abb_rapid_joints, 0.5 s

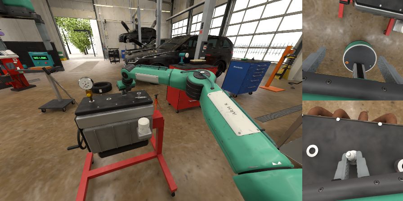R joints 110 15 -106 60 96 -59 29, 845 -57 39, 54 18 -82, 32 -95 0, 16. L joints 148 16 -135 50 145 -111 21, 616 236 335, 0 0 -100, 0 -100 0, 110. Torso joints 447. Camera 145 -28 336, 84 -28 -47, -32 -95 0
T_ROB_R: MoveAbsJ [109.8,14.8,-106.2,60.1,95.9,-58.6,28.6], vmax, fine, tool0;
T_ROB_R: g_MoveTo 15.5;
T_ROB_L: MoveAbsJ [148.2,16.2,-135.3,50.3,144.6,-111.0,21.4], vmax, fine, tool0;
T_ROB_L: g_MoveTo 110.0;
Set_torso [446.8];

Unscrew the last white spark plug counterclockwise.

T_ROB_R: MoveAbsJ [100.4,14.1,-88.1,42.4,113.0,-71.0,-34.7], vmax, fine, tool0;
T_ROB_R: g_MoveTo 0.0;
T_ROB_L: MoveAbsJ [148.4,16.3,-135.3,50.5,144.5,-111.0,21.5], vmax, fine, tool0;
